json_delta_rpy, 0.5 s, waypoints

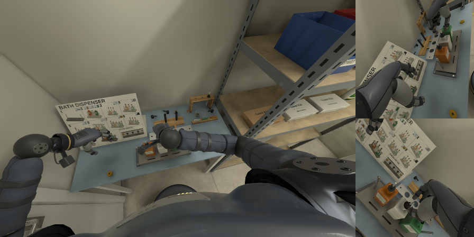R 402 8 176, 3 0 -100, 97 25 3, 13, tips 15 27 125, 16 67 126, 6 43 73, -10 41 64, -21 39 58. L 411 274 216, 0 0 -100, -71 71 0, 62, tips 15 -8 125, 24 -85 125, 6 -85 125, -10 -40 66, -21 -39 60. Base. Camera 120 -17 740, 56 -13 -82, -23 -97 0

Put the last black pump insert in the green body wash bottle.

{"right": {"position": {"x": 54.8, "y": -77.6, "z": 39.0}, "rotation": {"roll": -0.4, "pitch": 0.4, "yaw": -12.3}, "grip": 0.16, "thumb": {"thumb_x": 0.0, "thumb_y": -2.0, "thumb_z": 0.0}, "index": {"index_x": -0.9, "index_y": 1.1, "index_z": 0.0}, "middle": {"middle_x": 0.0, "middle_y": 0.1, "middle_z": 0.6}, "ring": {"ring_x": 0.0, "ring_y": -1.2, "ring_z": 2.0}, "little": {"little_x": -0.1, "little_y": 0.1, "little_z": 1.5}}, "left": {"position": {"x": 0.0, "y": -0.4, "z": 0.3}, "rotation": {"roll": -0.2, "pitch": 0.2, "yaw": 0.4}, "grip": 0.65, "thumb": {"thumb_x": 0.0, "thumb_y": -0.3, "thumb_z": 0.0}, "index": {"index_x": 0.0, "index_y": -0.7, "index_z": 0.0}, "middle": {"middle_x": 0.0, "middle_y": 0.2, "middle_z": 0.0}, "ring": {"ring_x": -0.1, "ring_y": -0.1, "ring_z": -0.7}, "little": {"little_x": 0.3, "little_y": 0.0, "little_z": 0.1}}}
